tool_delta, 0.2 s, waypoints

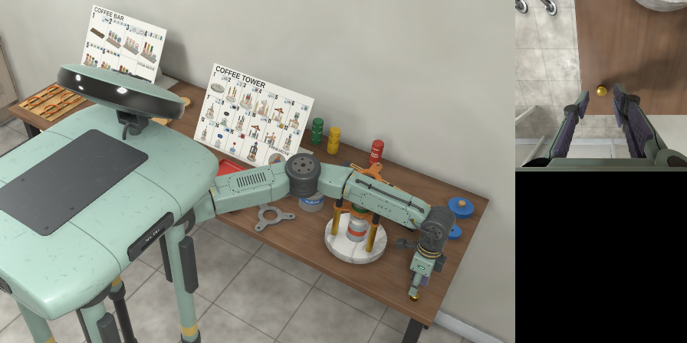R 460 1190 884, 0 100 0, 55 0 84, 40. Base. Camera 1253, 1 66 75, 100 -2 0

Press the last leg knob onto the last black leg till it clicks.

R500500506500500501500 B500500500
